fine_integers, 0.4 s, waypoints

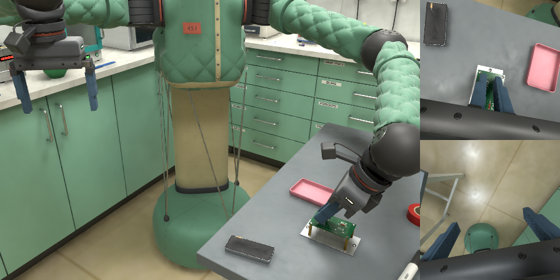R 852 -331 268, 0 0 -100, 0 -100 0, 110. L 959 167 53, -35 -36 -87, -76 65 3, 13. Camera 1519 -115 518, -89 9 -45, 10 99 -1
85237,-33112,26776,31414,-5,-36,11000,95851,16696,5260,11146,-23959,2561,1279

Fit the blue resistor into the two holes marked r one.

85293,-33135,26727,31406,-7,-24,11000,96077,16964,9020,11154,-23969,2551,1300
